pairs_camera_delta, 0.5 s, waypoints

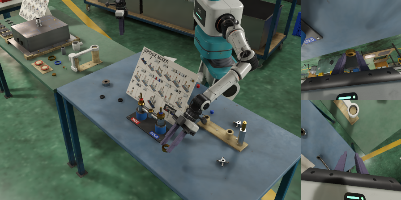R -190 -459 2200, 0 79 61, 11 -60 79, 32. L 74 213 1495, -60 79 16, 50 52 -69, 40. Base. Camera 1168, 0 -79 -61

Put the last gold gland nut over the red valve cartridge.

R: position x=+0 y=+0 z=+0 | L: position x=-81 y=-152 z=+73 rotation rx=+0.2 ry=+21.1 rz=+16.2 grip=-11 | base forward=+0 left=+0 turn_left=+0.0
